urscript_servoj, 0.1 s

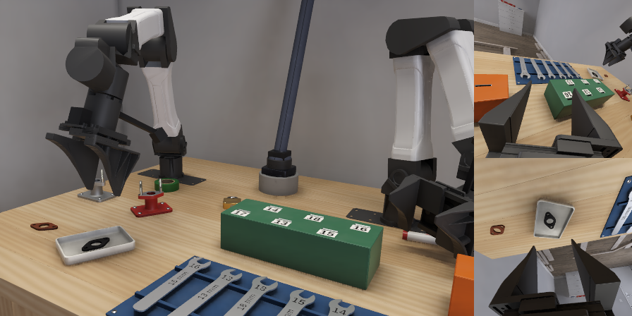R joints 26 25 78 56 99 24, 453 -121 106, 38 1 -92, 0 100 2, 65. L joints -63 -6 161 28 8 95, 284 353 114, 88 -46 -15, -44 -89 14, 75. Camera 916 414 319, -84 -49 -23, -51 86 2
servoj([0.4473, 0.4288, 1.3668, 0.9832, 1.7246, 0.4252]) # right
rq_move(35) # right
servoj([-1.0965, -0.1076, 2.8165, 0.4865, 0.1473, 1.6565]) # left
rq_move(0) # left

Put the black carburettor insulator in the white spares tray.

servoj([0.4580, 0.3981, 1.3595, 1.0319, 1.7246, 0.4322]) # right
